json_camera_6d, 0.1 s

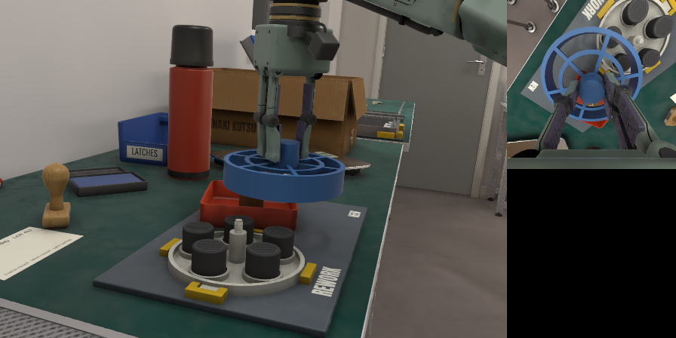R 42 -32 638, -6 97 24, -91 5 -42, 35. Camera 247, 6 -97 -23
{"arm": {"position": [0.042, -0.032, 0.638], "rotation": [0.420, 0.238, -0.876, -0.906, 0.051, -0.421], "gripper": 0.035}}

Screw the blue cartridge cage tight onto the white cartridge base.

{"arm": {"position": [0.013, -0.021, 0.590], "rotation": [0.563, 0.220, -0.797, -0.825, 0.083, -0.560], "gripper": 0.000}}
